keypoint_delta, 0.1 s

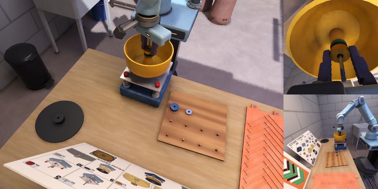R 24 402 478, -1 100 0, 72 0 -70, 31. Base. Camera 605, 2 82 58, 100 -3 0

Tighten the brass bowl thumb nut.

R499500500523501479479501522 B500500500
